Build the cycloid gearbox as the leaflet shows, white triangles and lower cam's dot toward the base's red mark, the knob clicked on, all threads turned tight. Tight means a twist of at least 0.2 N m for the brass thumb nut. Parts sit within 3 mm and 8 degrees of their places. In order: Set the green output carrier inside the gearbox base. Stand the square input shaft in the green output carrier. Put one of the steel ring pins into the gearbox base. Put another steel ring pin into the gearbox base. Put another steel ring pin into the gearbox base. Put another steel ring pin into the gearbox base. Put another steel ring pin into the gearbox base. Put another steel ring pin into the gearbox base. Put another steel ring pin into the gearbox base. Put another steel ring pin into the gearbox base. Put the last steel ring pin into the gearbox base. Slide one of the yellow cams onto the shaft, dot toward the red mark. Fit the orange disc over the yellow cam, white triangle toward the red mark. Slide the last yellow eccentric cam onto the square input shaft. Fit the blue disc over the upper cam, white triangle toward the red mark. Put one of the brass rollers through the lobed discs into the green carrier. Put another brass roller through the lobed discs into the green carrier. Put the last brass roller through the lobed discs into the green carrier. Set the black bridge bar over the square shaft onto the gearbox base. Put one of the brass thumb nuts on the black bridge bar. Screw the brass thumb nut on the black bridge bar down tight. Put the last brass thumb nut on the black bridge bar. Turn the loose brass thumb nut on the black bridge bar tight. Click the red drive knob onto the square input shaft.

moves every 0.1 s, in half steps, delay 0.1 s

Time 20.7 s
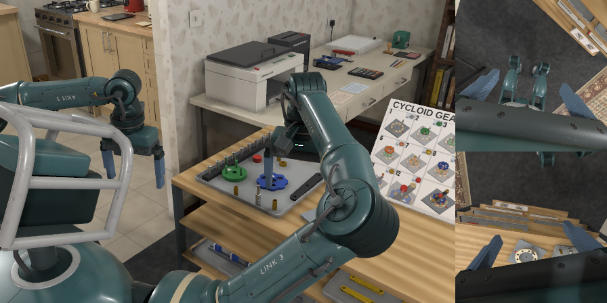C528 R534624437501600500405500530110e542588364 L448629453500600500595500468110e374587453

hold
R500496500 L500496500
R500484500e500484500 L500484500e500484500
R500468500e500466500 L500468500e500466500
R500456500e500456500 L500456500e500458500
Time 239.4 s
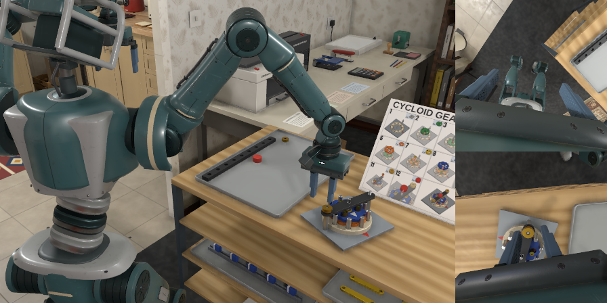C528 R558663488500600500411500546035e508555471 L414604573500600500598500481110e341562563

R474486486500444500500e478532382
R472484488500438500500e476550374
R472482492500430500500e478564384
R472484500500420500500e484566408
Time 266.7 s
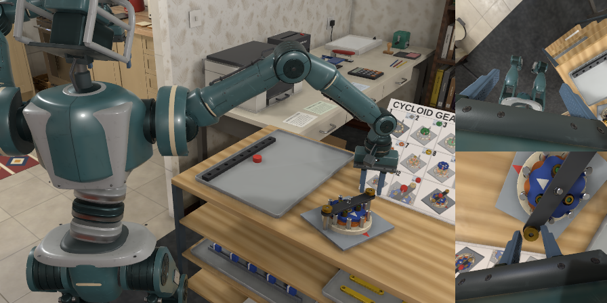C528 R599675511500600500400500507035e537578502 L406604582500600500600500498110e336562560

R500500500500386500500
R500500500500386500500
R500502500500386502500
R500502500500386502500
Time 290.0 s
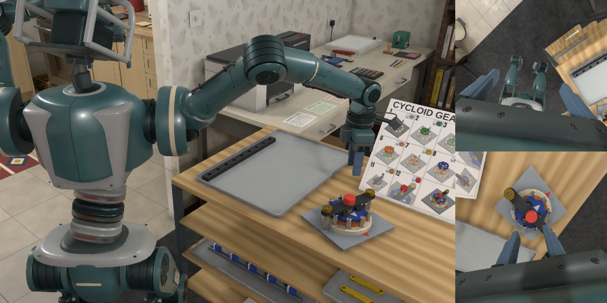C528 R582650501500600500500500400042e519567472 L406604582500600500600500498110e336562560

hold
hold
hold
hold
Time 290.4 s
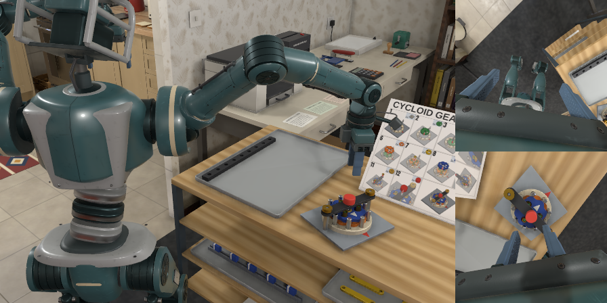C528 R582650501500600500500500400042e519567472 L406604582500600500600500498110e336562560

hold
hold
hold
hold
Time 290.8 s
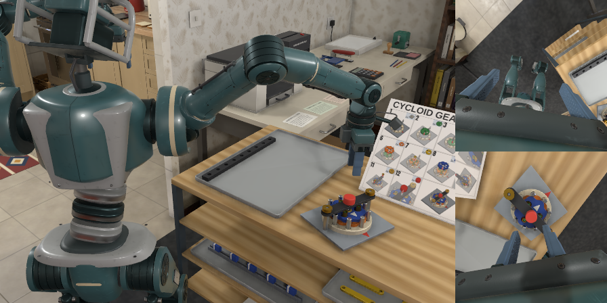C528 R582650501500600500500500400042e519567472 L406604582500600500600500498110e336562560

done
